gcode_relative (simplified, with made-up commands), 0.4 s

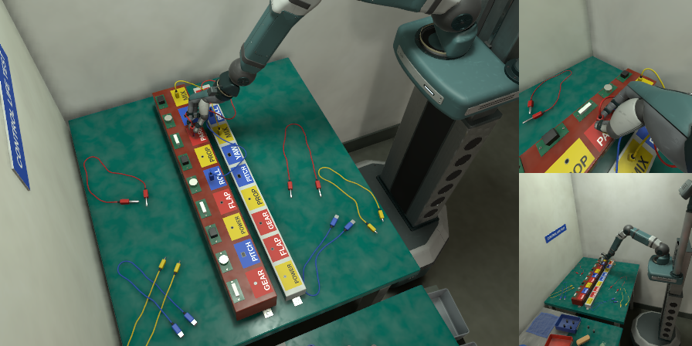R 709 -181 106, 48 41 -77, 38 -89 -24, 1, tips 15 36 124, 16 59 125, 7 45 63. Base. Camera 879 729 1226, -21 -51 -83, -92 38 0

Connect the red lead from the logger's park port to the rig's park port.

G91 G1 X-0.7 Y-0.1 Z-9.9 A0.0 B0.0 C0.0 S0.0
